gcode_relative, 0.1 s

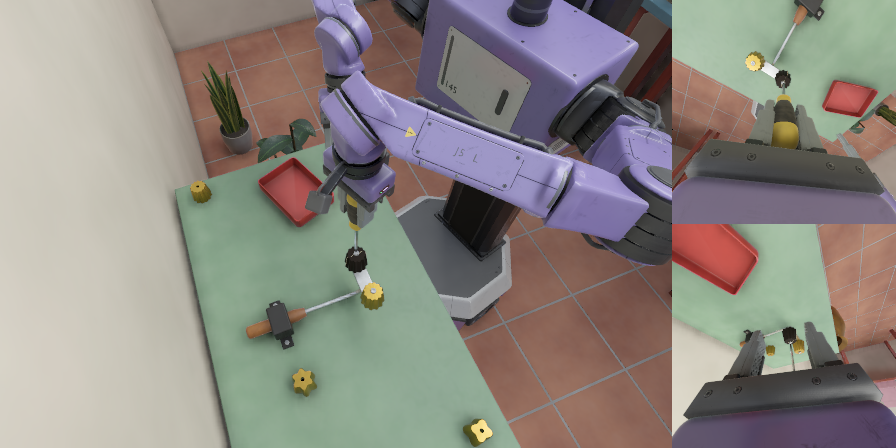R 408 -44 206, 22 36 -91, -85 52 0, 56. L 495 95 266, 0 -1 -100, 13 -99 1, 28. Base. Camera 713 376 823, -27 -43 -86, -81 58 -3

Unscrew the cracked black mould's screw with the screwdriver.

T2 G91 G1 X-0.6 Y-0.9 Z0.8 A0.2 B-0.3 C-12.0 S0.0
